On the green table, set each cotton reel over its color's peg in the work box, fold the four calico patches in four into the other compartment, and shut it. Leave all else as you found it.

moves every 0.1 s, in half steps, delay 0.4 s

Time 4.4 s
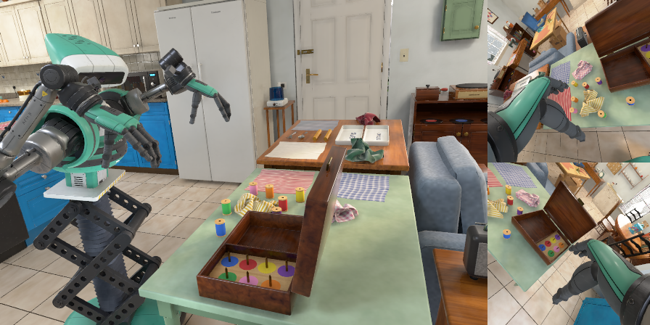C519 R431555431500600500600500497096t515488623i521606624m504606625r487607622l472604602e346563428 L466553528500600500400500504096t515512623i521394624m504394625r487393622l472396602e429526612

hold
B502501499
B506503495
B513505489
B519507483
B525510478
B530512474
L502500502 B535513471
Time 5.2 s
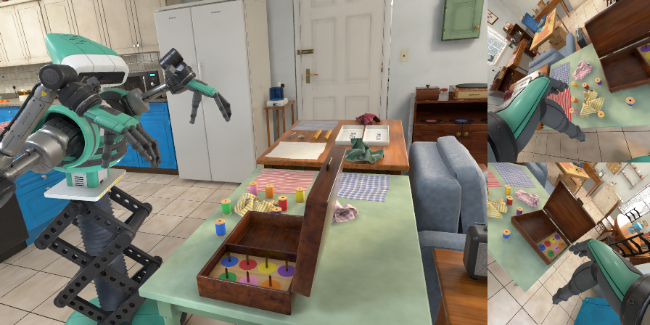C519 R431554431500600500600500496096t515488623i521606624m504606625r487607622l472604602e346563428 L467553528501600500400501505096t515512623i521394624m504394625r487393622l472396602e431526612

B538514468
R502500500 B540515466
B542515464
B542515464
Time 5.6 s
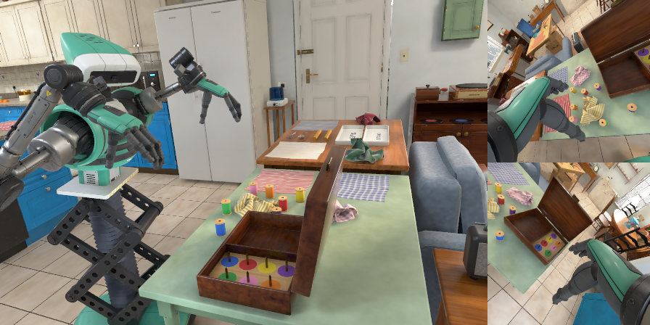C519 R434554429500600500599500489096t515488623i521606624m504606625r487607622l472604602e348563432 L476553523501600500401501512096t515512623i521394624m504394625r487393622l472396602e444526610

B542516465
B539515467
B537514469
B533512472
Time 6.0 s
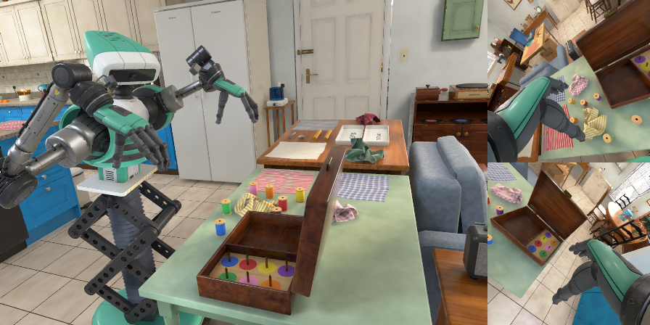C519 R439554426500600500598500479096t515488623i521606624m504606625r487607622l472604602e353563437 L490553516500600500402500522096t515512623i521394624m504394625r487393622l472396602e466526605

B528511476
B522509480
B516507485
B510504491
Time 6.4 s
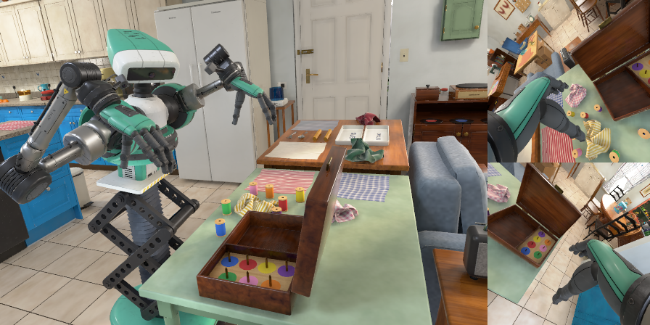C519 R443554423500600500595500470096t515488623i521606624m504606625r487607622l472604602e359563442 L503554507500600500405500531096t515512623i521394624m504394625r487393622l472396602e487526599

hold
hold
hold
hold
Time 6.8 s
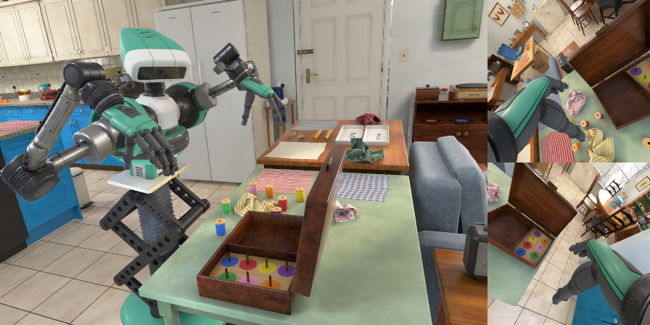C519 R445555420500600500594500465096t515488623i521606624m504606625r487607622l472604602e362563445 L509554502500600500407500536096t515512623i521394624m504394625r487393622l472396602e500526593

Ri501500500r500489501l500498501
Ri502500500m501500500r500458494l502476507
Ri502500500m502500500r502437467l506446496
Rm502500500r503451448l507440468
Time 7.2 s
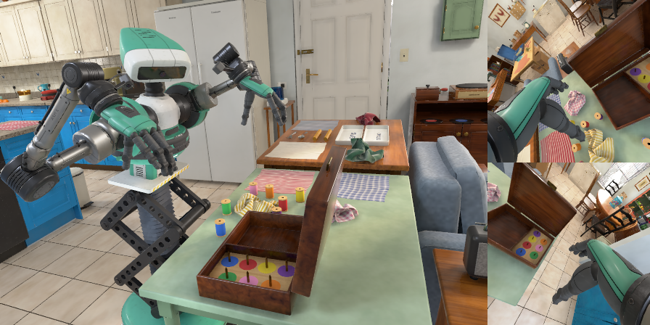C519 R444554420500600500593500464096t515488623i521606624m504606625r487607622l472604602e362563445 L508553501501600500407500536096t515512623i521394624m504394625r487393622l472396602e501526593

Rl505464455
Rl501490466
Rl500501485
Ri500498501r500501495
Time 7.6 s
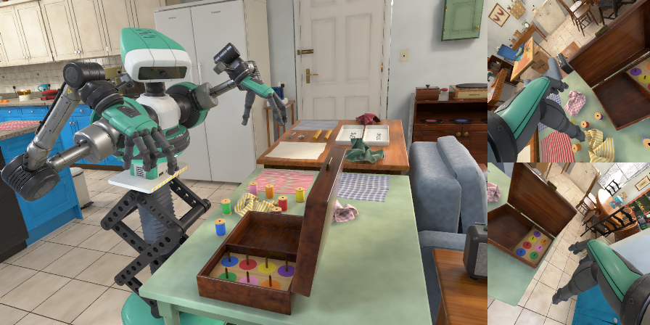C519 R445555420500600500593500464096t515488623i523605624m505606625r489548601l476560605e362563445 L509554501500600500407500536096t515512623i521394624m504394625r487393622l472396602e501526593

R502506510500496500500t500506501i500491501m500494500l500501497 L501500516500502500500
R507516525500488500500t500511501i500486501m500488500 L506502538500506500500
R516530546500478500500t500512501i501488500m500488500 L512506565500510500500
R523540561500470500500t500513500i501490500m500488500 L515508589500514500500
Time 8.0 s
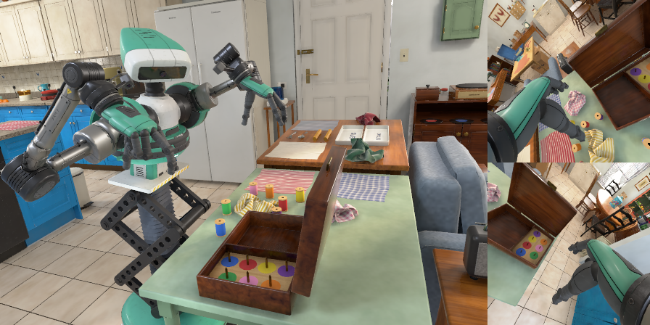C519 R444554420500600500593500464096t515488623i523605624m506606625r490539570l479538562e362563445 L509554501500600500407500536096t515512623i521394624m504394625r487393622l472396602e501526593

R525546568500468500500t500512500i500491500m500488500 L518510603500518500500e517522609
R523548571500466500500t500506500i500496500m500494500 L518510606500518500500e509522619
R523548571500466500500t500505500i500497500m500495500 L516510605500518502500
R525548568500466500500t500505500i500498500 L516512605502516502500
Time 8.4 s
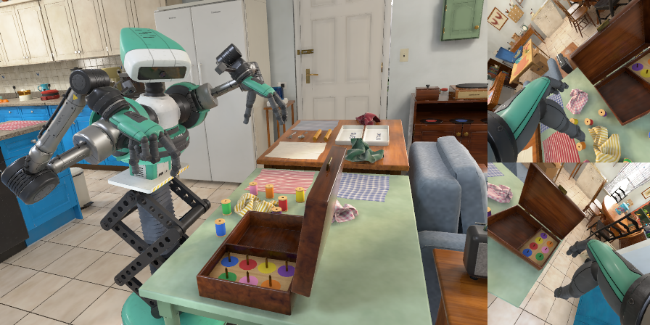C519 R447559427500600500597500475077t515500624i524590626m506594625r490540566l478539559e362565446 L510554511501600500409501541096t515512623i521394624m504394625r487393622l472396602e503528600

R525548568502466500500t501517499i499492500m500492499r500500498l501500498 L518512603502516502500
R525548568502466500500t500503500i500498500m500498500r499500500l501500500e495502503 L518510603500516500500
R525546570500466498500t500496500i500501500m500501500r500500501e496496501 L518510605500518500500
R525546570500466498500r500500501l500500501 L516510605500518500500
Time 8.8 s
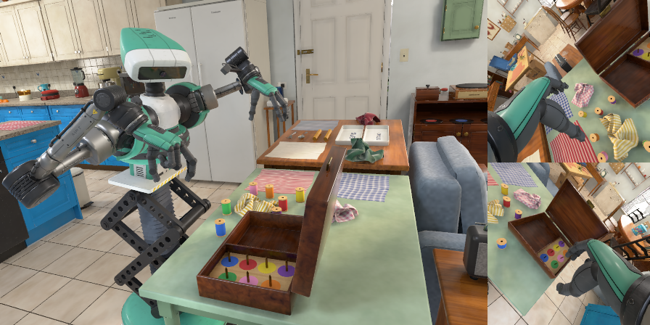C519 R452569442500600499600500499059t515510624i524584626m506584625r490540566l478539559e360569448 L514557533501600499415501553096t515512623i521394624m504394625r487393622l472396602e505533625

R523548569500466500500 L516510605502516502500
R525548568502466500500 L518510603502516502500
R525548568502466500500 L518510603500518500500
R525548568500466500500 L518510603500518500500
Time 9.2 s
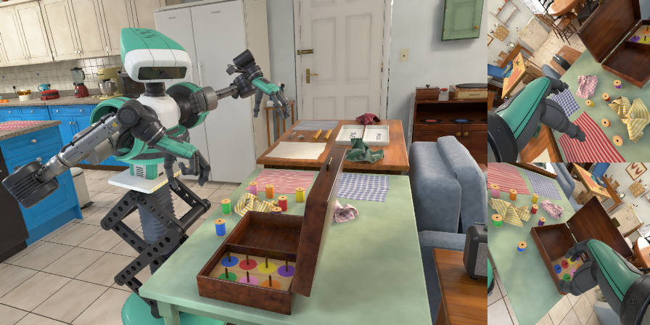C519 R457580456500600499597500524053t515514624i524581626m506582625r490540566l479539559e359569448 L517559555501600500422501563096t515512623i521394624m504394625r487393622l472396602e499541648

R523548569500466500500 L516510605500516500500
R525548568500466500500 L518510605500516500500
R524546564502468498500 L517510599500516500500
R523542559502472498500 L515508589502516502500
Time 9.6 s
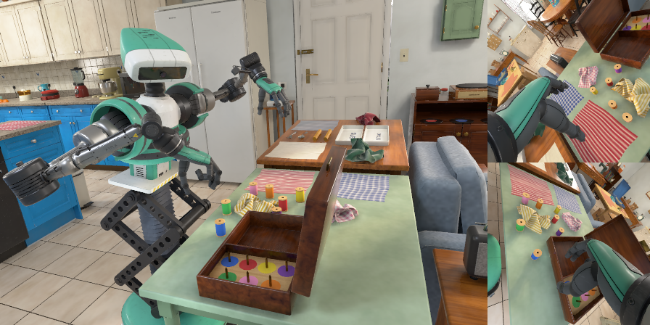C519 R462590471500600500588500547056t515511624i524582626m506583625r490540566l479539559e362567446 L521562576501600500431501572096t515512623i521394624m504394625r487393622l472396602e484547668

R519534549500476500500 L511506573502512502500
R514526536500482500500 L510506555502510500500
R508516521500490498500 L507504533
R504506509502496498500 L503500514500502500500
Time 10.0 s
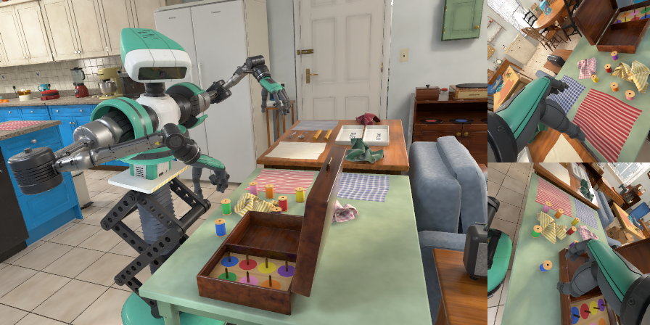C519 R466600485500600500574500567056t515511624i524582626m506583625r490540566l479539559e370558441 L524564598501600499440501580096t515512623i521394624m504394625r487393622l472396602e466549680

R500500502
hold
hold
hold
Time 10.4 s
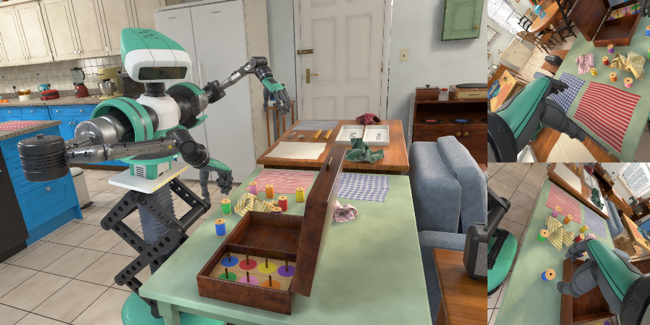C519 R469605492500600500566500575056t515511624i524582626m506583625r490540566l479539559e378550438 L526565608501600500445500583096t515512623i521394624m504394625r487393622l472396602e458549682

hold
R500498500
hold
L502500500
hold
L500500500
R500502500
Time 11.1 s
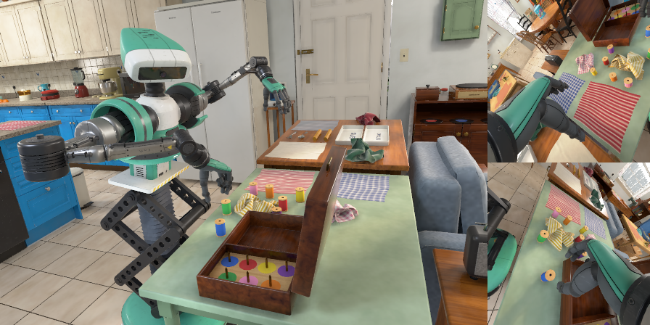C519 R469605492500600501566499575056t515511624i524582626m506583625r490540566l479539559e378550438 L526565608500600500445500583096t515512623i521394624m504394625r487393622l472396602e458549683

R500514498500494500500
R500530498500488500500
R499546496500484500500
R501556496500482500500
R499562496500482500500
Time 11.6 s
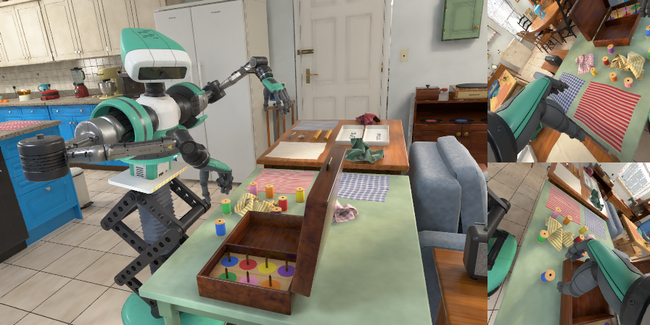C519 R469605492500600500566499575056t515511624i524582626m506583625r490540566l479539559e378550438 L526565608500600500445500583096t515512623i521394624m504394625r487393622l472396602e458549682

R500562498500486500500
R500556498500492500500
R500548498
R500536500
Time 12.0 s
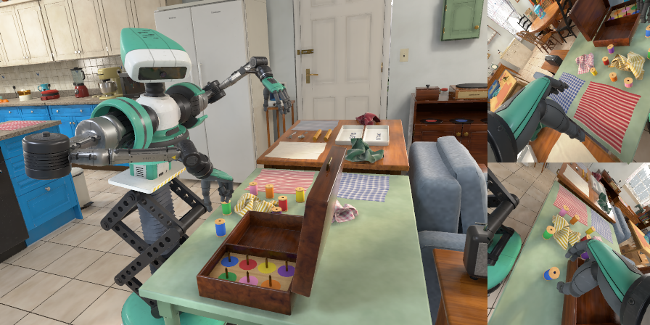C519 R469614491500600501558499582056t515511624i524582626m506583625r490540566l479539559e382548438 L526565608500600500445500583096t515512623i521394624m504394625r487393622l472396602e458549682

R500526500
R500514500
hold
hold
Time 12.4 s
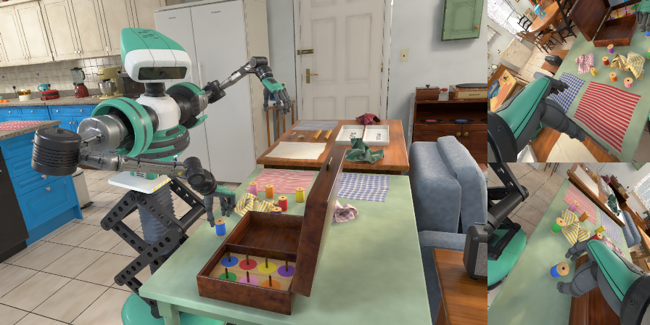C519 R469626491500600501552500585056t515511624i524582626m506583625r490540566l479539559e388547437 L526565608500600500445500583096t515512623i521394624m504394625r487393622l472396602e458549682

Rt500502500
R498502502t500506500i500495500m500495500
R497504505
R497504505t500505500i500495500m500495500
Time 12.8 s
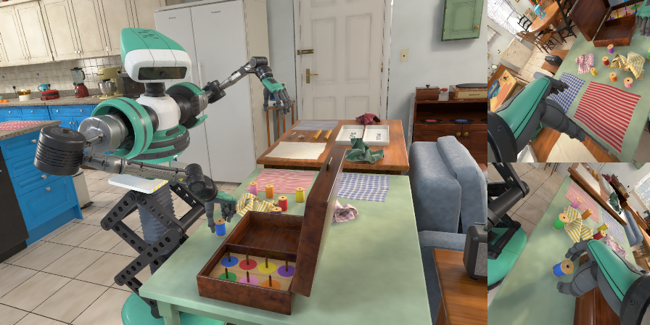C519 R469629491500600501552500585056t515511624i524582626m506583625r490540566l479539559e390546437 L526565608500600500445500583096t515512623i521394624m504394625r487393622l472396602e458549682

Rt500504500i500494500m500495500
Rt500504500i500494500m500495500
Rt500504500i500494500m500495500
Rt500504500i500494500m500495500
Rt500504500i500494500m500495500
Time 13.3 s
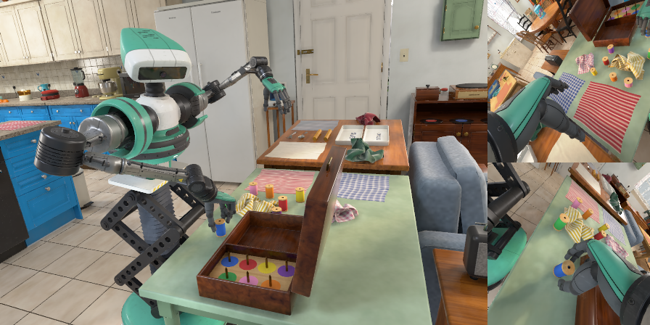C519 R468630492500600501552500585045t515517624i524577626m506578625r490540566l479539559e390546437 L526565608500600500445500583096t515512623i521394624m504394625r487393622l472396602e458549682

Rt500504500i500494500m500495500
Rt500504500i500494500m500495500
Rt500499500i500499499m500495500
Rm500498500
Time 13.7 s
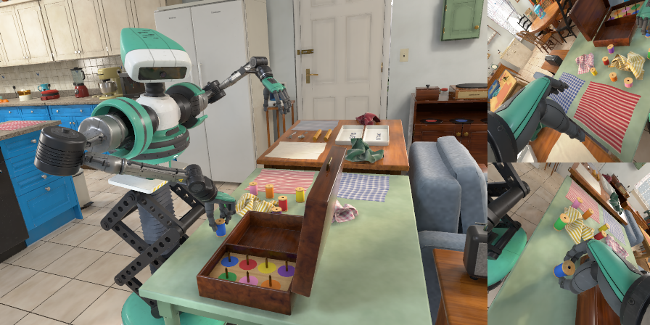C519 R468630492500600501552500585033t515522624i524569626m506571625r490540566l479539559e390546437 L526565608500600500445500583096t515512623i521394624m504394625r487393622l472396602e458549682

Rt500507499i500495499m500499499r500500499
Rt501514497i499492499m500498498r500500497l500500498
Rt500511498i499494499m500498499l501500497
Rt501510498m500496499r500500497
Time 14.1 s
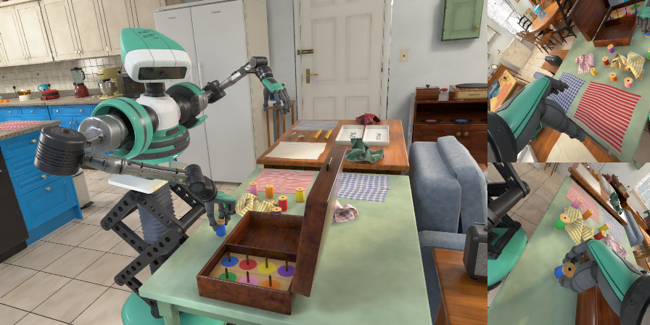C519 R468630492500600501552500585027t515523625i524564626m506566625r490540566l479539559e390546437 L526565608500600500445500583096t515512623i521394624m504394625r487393622l472396602e458549682

R500496500t501511498i499493498r500500497l501501497
R500478500r500500497
R500456500r500500497l500500498
R500432500m500495498r500500497l500500498
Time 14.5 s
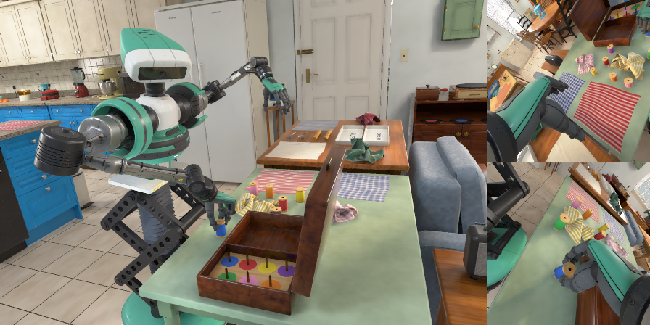C519 R468630492500600501552500585024t515525624i524563626m506566625r490540564l479539558e390546437 L526565608500600500445500583096t515512623i521394624m504394625r487393622l472396602e458549682

R500416498t502512497l500500498
R501412485t502513497i499493498r500501498l500501498
R506420468t502514496i498492497m500494498
R510446443t502515496i498491497r500501499l500501499
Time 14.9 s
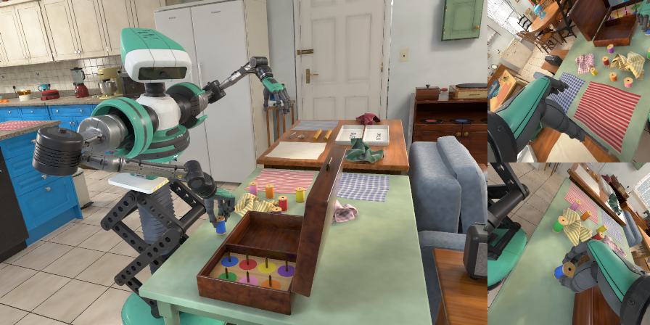C519 R469626492500600501552499585024t515525624i524563626m506566625r490540560l479540555e387547437 L526565608500600500445500583096t515512623i521394624m504394625r487393622l472396602e458549682

R514470423r500501499l500501499
R514488411
R515496409
R515500409r499501499
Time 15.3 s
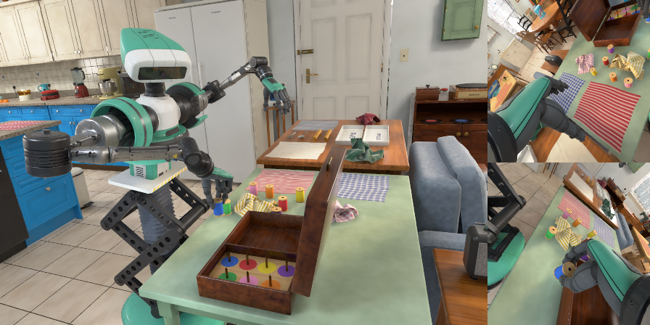C519 R469608488500600500552499585024t515525624i524563626m506565625r490540558l479541552e381548438 L526565608500600500445500583096t515512623i521394624m504394625r487393622l472396602e458549682

R516500411
R516500411
R516502413
R512514424
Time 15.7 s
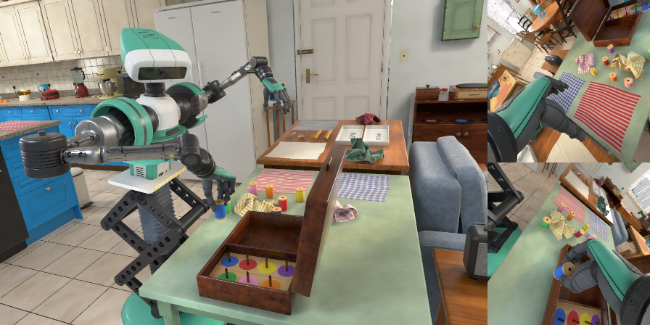C519 R472605471500600501552499585024t515525624i524563625m506565625r490541557l478542551e380548438 L526565608500600500445500583096t515512623i521394624m504394625r487393622l472396602e458549682

R510524443
R506532468
R502532489
R500522500
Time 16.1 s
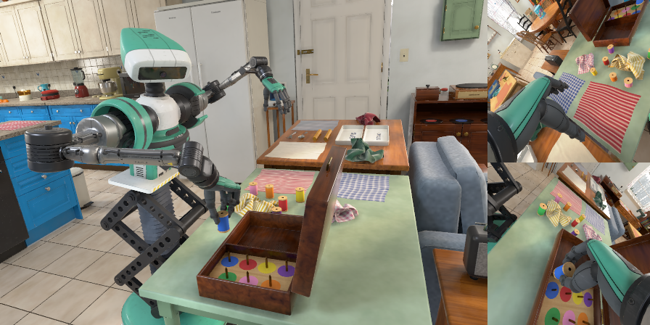C519 R476605452500600501552499585024t515525624i524563625m506565625r490542556l478542551e384545438 L526565608500600500445500583096t515512623i521394624m504394625r487393622l472396602e458549683

hold
hold
hold
R500502500
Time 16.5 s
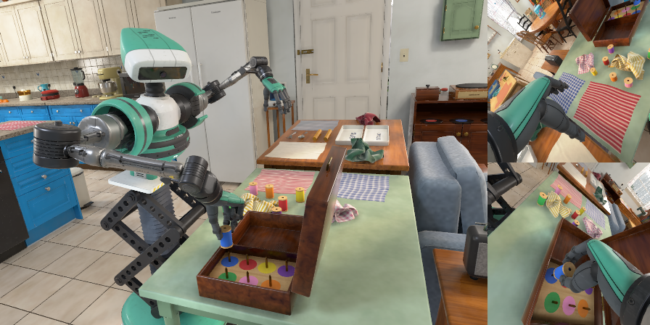C519 R477611444500600500552500585024t515525624i524563625m506565625r490542556l478542551e389543437 L526565608500600500445500583096t515512623i521394624m504394625r487393622l472396602e458549683

R502506500
R502510502
R500510502
R500512500
R500510498
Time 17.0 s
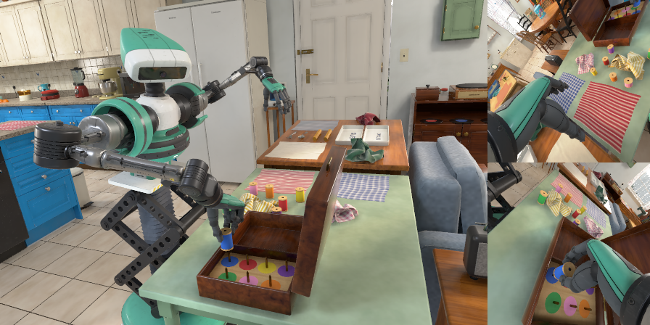C519 R477612444500600500552500585024t515525624i524563625m506565625r490542556l478542551e389543437 L526565608500600500445500583096t515512623i521394624m504394625r487393622l472396602e458549682

R500510500
R500510500
R500510500
R500510500
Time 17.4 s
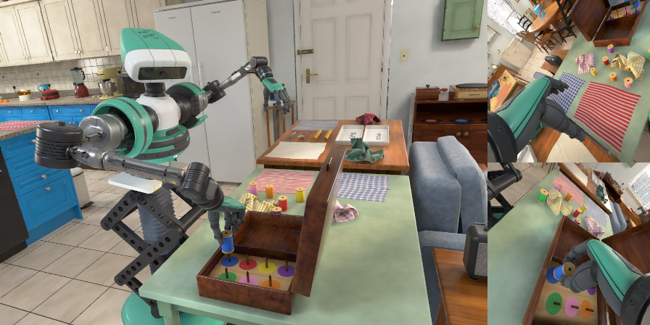C519 R478615444500600500552500585024t515525624i524563625m506565625r490542556l478542551e390543437 L526565608500600500445500583096t515512623i521394624m504394625r487393622l472396602e458549682

R498510500
R498510500
R500510500
R500510500
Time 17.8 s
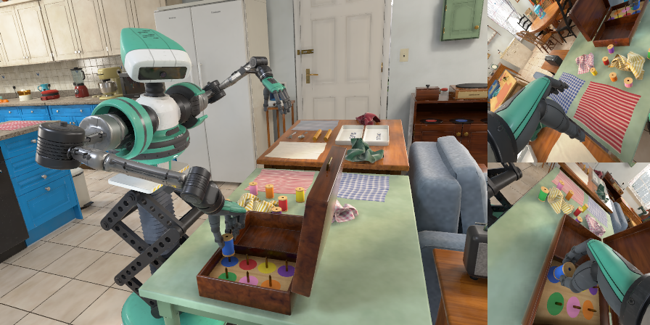C519 R478617444500600500552500585024t515525624i524563625m506565625r490542556l478542551e390543437 L526565608500600500445500583096t515512623i521394624m504394625r487393622l472396602e458549682

R500510500
R500510500
R500510500t503514497r500501499
R500508500
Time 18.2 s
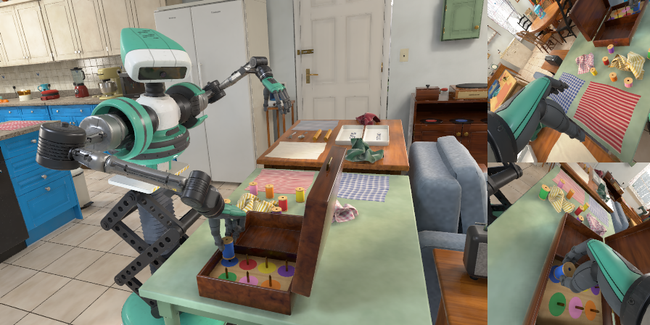C519 R478619444500600500552500585024t515525624i524563625m506565625r490542556l478542551e391544437 L526565608500600500445500583096t515512623i521394624m504394625r487393622l472396602e458549682

R500508500
R500510500
R500510500
hold
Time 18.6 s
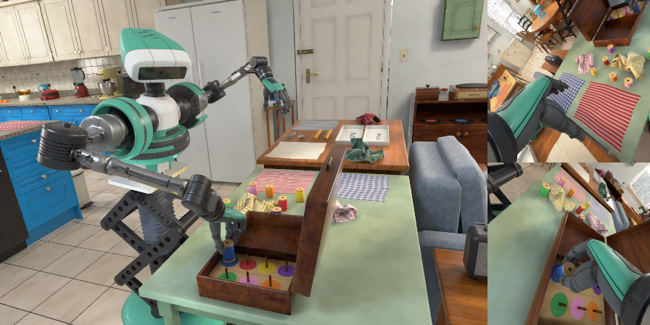C519 R478621444500600500552500585024t516525624i524563625m506565625r490542556l478542551e392544437 L526565608500600500445500583096t515512623i521394624m504394625r487393622l472396602e458549682

R500500500
hold
hold
hold
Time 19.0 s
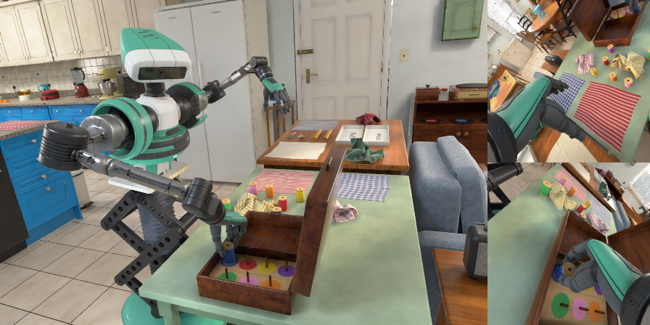C519 R478623444500600500552500585024t516525624i524563625m506565625r490543556l478542551e393544437 L526565608500600500445500583096t515512623i521394624m504394625r487393622l472396602e458549682

R498500500
Rt501515496m500496498
Rt500510498i499494498m500497499
Rt500503500i500498500m500499500
Rt501499500i500501500m500501500
Rt501499500i500501500m500501500
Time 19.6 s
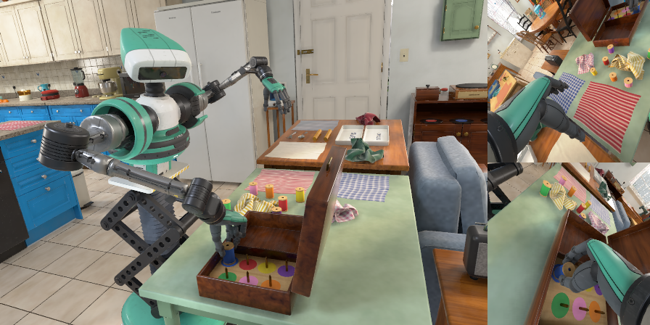C519 R478623444500600500552500585024t516525624i524563625m506565625r490543556l478542551e392544437 L526565608500600500445500583096t515512623i521394624m504394625r487393622l472396602e458549682

Rt501498500i500502500m500502500
Rt500498500i500503500m500502500
Rt500495500i500508500m500506500r500499502l500499501
Rt499494500i500511500m500509500r500499504l501498503
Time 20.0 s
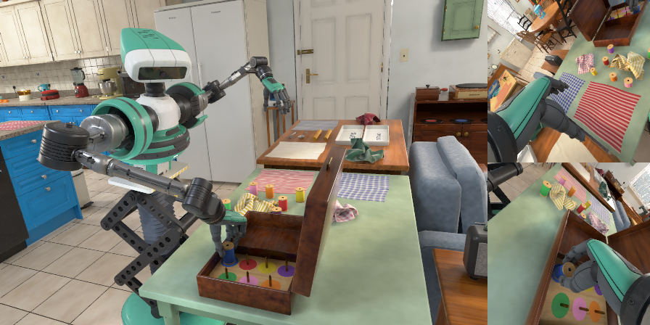C519 R478623444500600500552500585027t516523625i524564626m506566625r490543556l478542551e392544437 L526565608500600500445500583096t515512623i521394624m504394625r487393622l472396602e458549682

Rt499496500m500507500r500498507l501498506
Rl500500504
Rr500500504l500500502
Rr500500502l500500502
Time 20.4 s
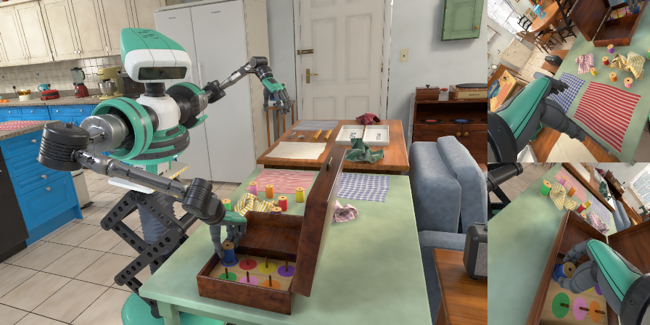C519 R478623444500600500552500585036t516520625i524570626m506571625r490542557l478541552e392544437 L526565608500600500445500583096t515512623i521394624m504394625r487393622l472396602e458549682

Rr500500502
Rr500500502
Rr500500502l501500501
hold
Rl500500501
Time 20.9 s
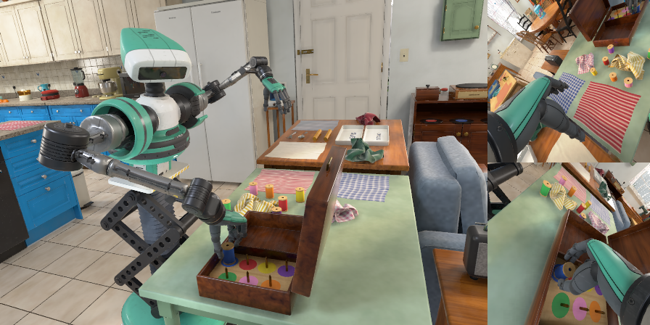C519 R478623444500600500552500585044t516517625i524576626m506576625r490541564l478540557e392544437 L526565608500600500445500583096t515512623i521394624m504394625r487393622l472396602e458549682

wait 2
R500476500t500498500i500503500m500503500
R500450502t500497500i500504500m500504500
R498428511
R498422527m500502500
R496444558
R495476585500502500500
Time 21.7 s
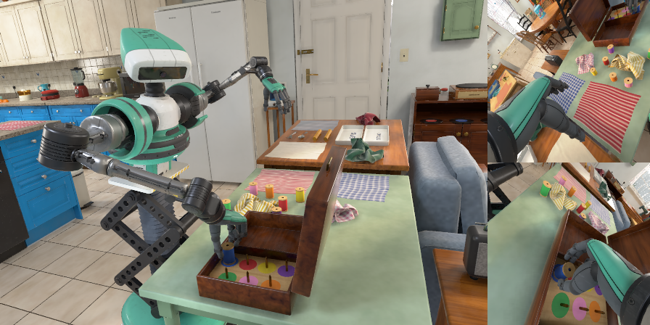C519 R478622444500600500552500585045t515516625i524577626m506577625r490541566l478540559e392544437 L526565608500600500445500583096t515512623i521394624m504394625r487393622l472396602e458549682

R494496599500504500500
R493502602
R493504602502502500500
R495504601502504500500
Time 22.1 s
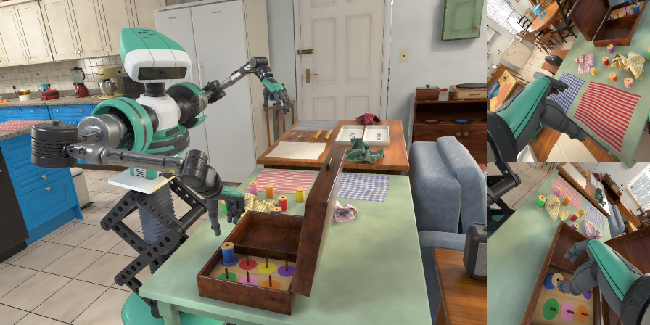C519 R477608450500600500552500585051t515514625i524580626m506580625r490541566l478540559e387543437 L526565608500600500445500583096t515512623i521394624m504394625r487393622l472396602e458549682

R495504601
R493504602500502500500
R493504602500502500500
R495504601500504500500e548464504
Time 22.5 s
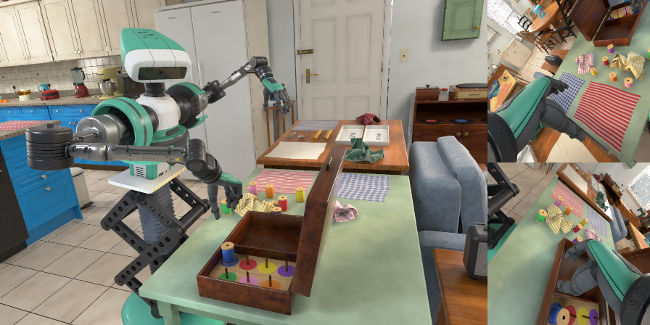C519 R476607471500600500554500584051t515514625i524580626m506580625r490541566l478540559e384544438 L526565608500600500445500583096t515512623i521394624m504394625r487393622l472396602e458549682

R495504601
R495504603502504498500
R497504601
R496510599502504498500
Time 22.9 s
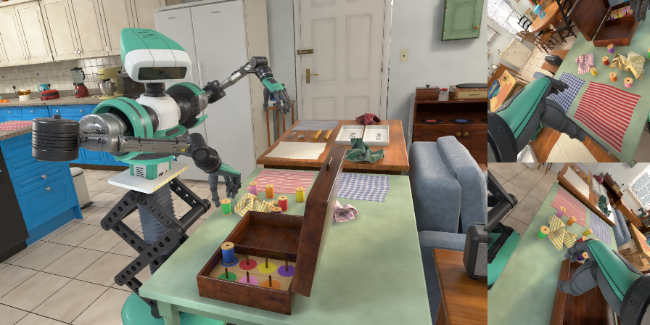C519 R474608493500600500556500583051t515514625i524580626m506580625r490541566l478540559e390538438 L526565608500600500445500583096t515512623i521394624m504394625r487393622l472396602e458549682

R497534584e599452542
R498558566e594504529
R498574539e570550504
R501576514e548562494
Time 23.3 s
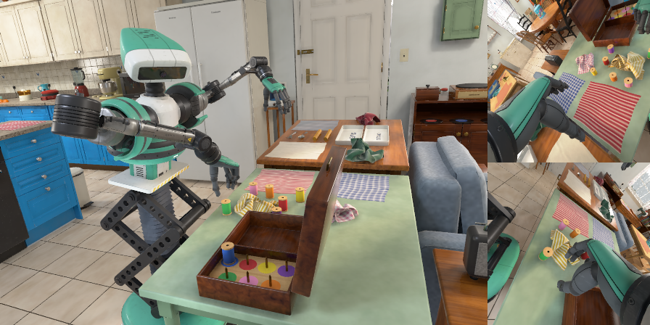C519 R473609514500600500558500582051t515514625i524580626m506580625r490541566l478540559e404527441 L526565608500600500445500583096t515512623i521394624m504394625r487393622l472396602e458549682

R504564499
R502548498500502498500
R502526498
hold
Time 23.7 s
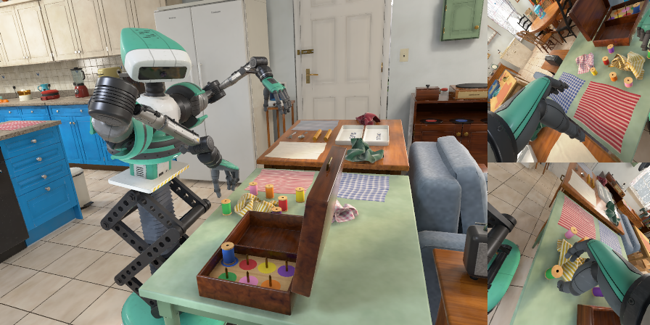C519 R471620529499600500558500581051t515514625i524580626m506580625r490541566l478540559e423525447 L526565608500600500445500583096t515512623i521394624m504394625r487393622l472396602e458549682

hold
hold
R496500501t500503500i500497500m500497500
R492500502t500506500i500495500m500495500
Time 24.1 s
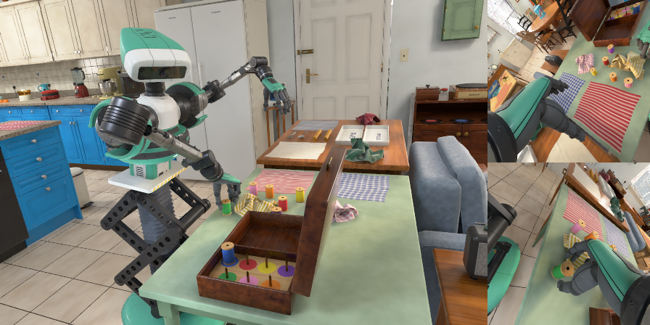C519 R472630529500600500559500581051t515514625i524580626m506580625r490541566l478540559e427535446 L526565608500600500445500583096t515512623i521394624m504394625r487393622l472396602e458548683

Ri500495500m500495500
Rt500505500i500494500m500495500
Rt499504500i500494500m500495500
Rt499504500i500494500m500495500
Rt500505500i500494500m500495500
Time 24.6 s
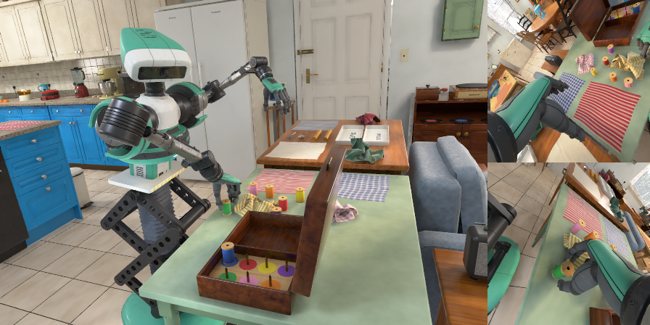C519 R471630529500600500559500581046t515516625i524578626m506578625r490541566l478540559e426535445 L526565608500600500445500583096t515512623i521394624m504394625r487393622l472396602e458548683

Rt500505500i500494500m500495500
Rt500506500i500494500m500495500
Rt500500499i499499499m500495500
Rt501504499i499497499m500499500
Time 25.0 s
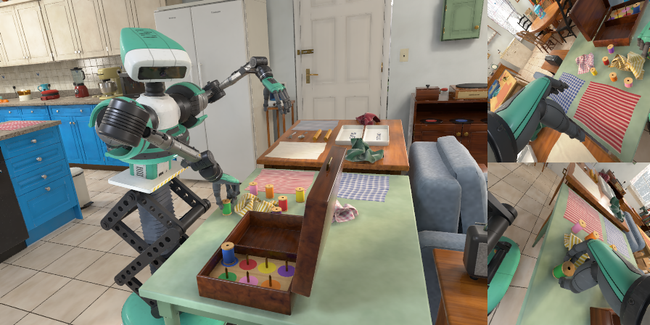C519 R471630529500600500559500581033t515522625i524570626m506571625r490541566l478540559e426535445 L526565608500600500445500583096t515512623i521394624m504394625r487393622l472396602e458548683

Rt501511498i499494499m500498499r500500498l501500499
Rt501516496i499492498m500496498r500500497l501500497
Rr500500497
Rt501515497i499491498m500494498r500500497l501500498
